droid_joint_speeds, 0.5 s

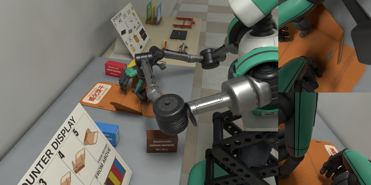R joints 40 32 -34 106 45 -57 0, 571 -66 22, 21 17 -96, 73 62 27, 27, tips 15 26 123, 21 68 125, 4 69 125, -12 68 121, -28 71 109. L joints 82 26 -77 96 78 -90 42, 432 2 30, -57 16 -81, -70 43 58, 29, tips 16 -17 107, 16 -77 108, 6 -44 74, -10 -41 66, -21 -39 60. Torso joints 188. Base. Camera 271 911 683, 21 -81 -55, -97 -24 -1

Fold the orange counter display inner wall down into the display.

[0.00, 0.00, 0.00, 0.00, 0.00, 0.00, 0.00, 0.52, 0.002, 0.001, 0.002, 0.000, 0.000, 0.000, 0.000, 0.000, 0.000, 0.000, 0.000, 0.000, 0.000, 0.000, 0.000, -0.24, 0.62, -0.02, 1.05, -0.85, 0.68, 0.43, 0.70, 0.000, 0.000, 0.000, 0.000, 0.000, 0.000, 0.000, 0.000, 0.000, 0.000, 0.000, 0.000, 0.000, 0.000, 0.000, 0.000, 0.000, 0.000, 0.000]
